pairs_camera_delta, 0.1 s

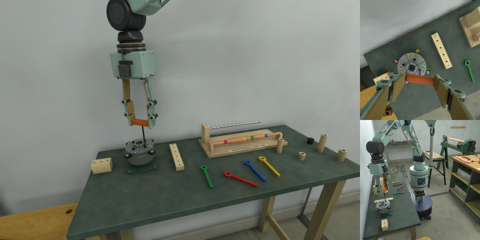R -144 1 649, 4 92 40, 93 11 -35, 73. Base. Camera 1325, -4 -92 -40

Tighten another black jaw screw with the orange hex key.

position x=+0 y=+1 z=+0 rotation rx=+0.9 ry=+18.8 rz=+8.2 grip=-9 | base forward=+0 left=+0 turn_left=+0.0
